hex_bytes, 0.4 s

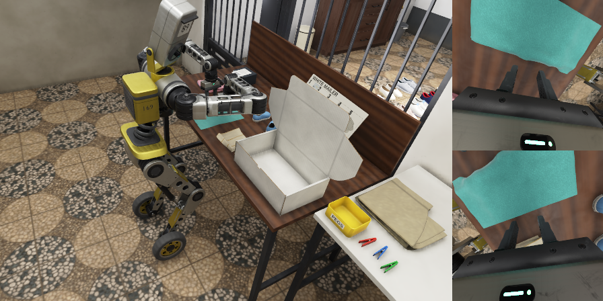R 79 968 1464, -4 100 9, 93 1 37, 41. L -8 969 1584, 5 100 -8, -80 -1 -61, 41. Base. Camera 1824, 5 64 76, 100 -8 0

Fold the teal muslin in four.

89177EA3681C89F676A058E17CBA327DD8AF98AA11800800800
